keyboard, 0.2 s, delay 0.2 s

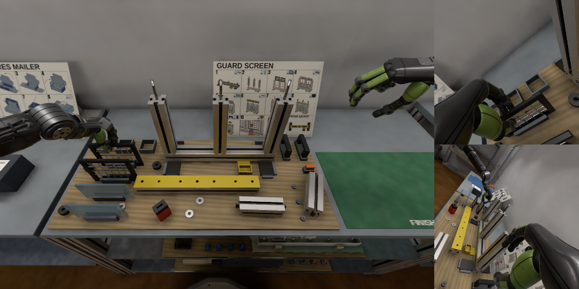R 340 282 364, -32 94 12, -88 -34 32, 46, tips 15 16 124, 23 77 125, 6 77 125, -10 40 66, -21 39 59. L -350 494 433, 0 100 0, 1 0 -100, 13, tips 15 -32 124, 23 -61 126, 7 -61 125, -10 -40 66, -22 -39 60. Base. Head 0 49. Camera 627, 0 75 66, 100 0 0

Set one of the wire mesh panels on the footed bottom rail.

L> x13 thumb 0 -1 0 index 0 3 -1 middle 0 3 0
